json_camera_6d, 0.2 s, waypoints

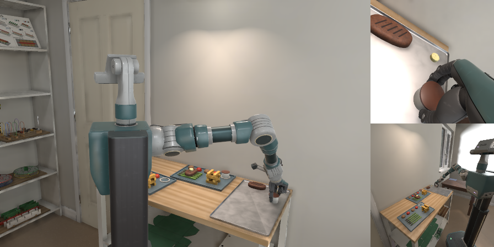R 455 376 1406, -4 97 24, 65 -16 74, 42, tips 15 16 124, 24 73 126, 6 73 126, -10 40 61, -21 40 55. Base. Camera 691, 3 -98 -22
{"arm": {"position": [0.455, 0.376, 1.406], "rotation": [-0.759, -0.188, 0.624, 0.650, -0.160, 0.743], "gripper": 0.042, "thumb": [0.015, 0.016, 0.124], "index": [0.024, 0.073, 0.126], "middle": [0.006, 0.073, 0.126], "ring": [-0.010, 0.040, 0.061], "little": [-0.021, 0.040, 0.055]}, "base": [0.000, 0.000, 0.000]}

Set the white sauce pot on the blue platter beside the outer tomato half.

{"arm": {"position": [0.454, 0.375, 1.406], "rotation": [-0.759, -0.188, 0.624, 0.650, -0.160, 0.743], "gripper": 0.028, "thumb": [0.015, 0.024, 0.124], "index": [0.024, 0.070, 0.125], "middle": [0.006, 0.070, 0.125], "ring": [-0.010, 0.040, 0.058], "little": [-0.021, 0.039, 0.054]}, "base": [0.000, 0.000, 0.000]}
